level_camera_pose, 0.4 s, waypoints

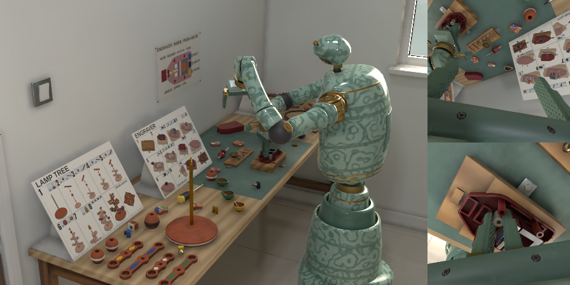R 247 1022 2389, 0 100 0, -36 0 93, 13. L 106 703 2160, -8 87 48, -98 1 -19, 110. Base. Camera 1079, 0 38 93, 100 -1 0
R562756847500600500464500593013 L526676790492587548402501481110 B500500500

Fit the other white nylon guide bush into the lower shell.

R562756847500600500464500593010 L526676790491587548402501480110
